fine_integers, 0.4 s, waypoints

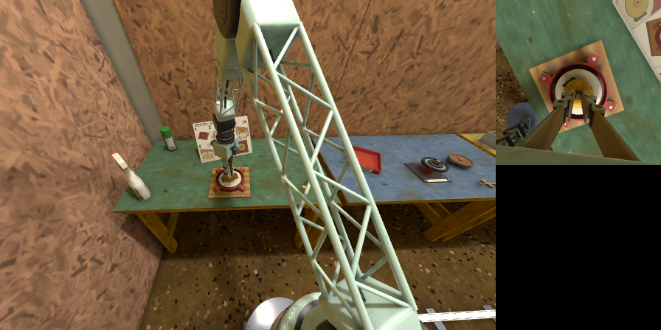R 746 281 85, 0 0 -100, 87 -49 0, 18. Camera 62 206 794, 72 -4 -69, -5 -100 0
74636,28124,8509,-27122,-15801,2,1797

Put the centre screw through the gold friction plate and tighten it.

74637,28123,8514,-20392,-23863,16,1801
